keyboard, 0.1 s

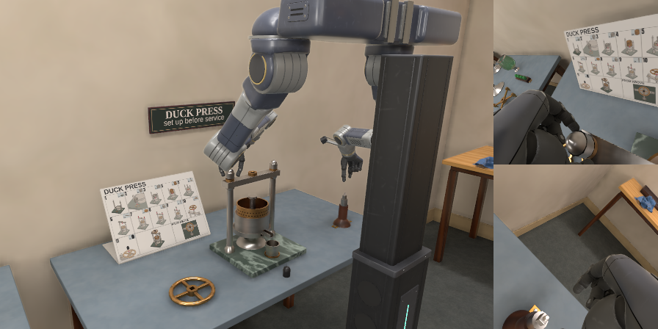R 455 510 1568, -1 100 0, 62 0 79, 31, tips 15 15 124, 15 79 125, 6 44 74, -10 40 66, -22 39 59. L -50 404 1266, 0 100 0, 100 0 3, 22, tips 15 -21 125, 15 -73 126, 6 -43 74, -10 -40 66, -22 -39 60. Base. Camera 740, 1 28 96, 100 -2 0

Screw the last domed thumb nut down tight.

L> e1 x12 thumb 0 -1 -1 index 0 1 0
